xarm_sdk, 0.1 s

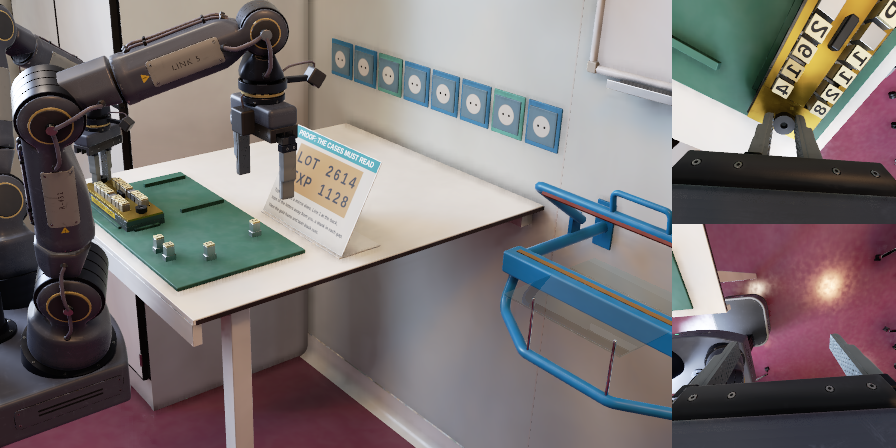R 294 -421 338, 0 0 -100, 0 -100 0, 110. L 369 422 55, 0 0 -100, -91 -42 0, 25. Base. Camera -364 -1476 818, 55 73 -41, 80 -60 1
right.set_servo_cartesian([294.3, -420.9, 337.8, -179.9, 0.1, 0.0])
right.set_gripper_position(850)
left.set_servo_cartesian([368.9, 421.8, 55.4, -179.9, 0.2, -64.9])
left.set_gripper_position(190)
base.move(0.0, 0.0, 0.0)

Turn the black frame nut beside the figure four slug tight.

right.set_servo_cartesian([294.5, -420.8, 337.8, -179.9, 0.1, 0.0])
left.set_servo_cartesian([368.9, 422.2, 54.9, -180.0, 0.2, -95.4])
left.set_gripper_position(118)
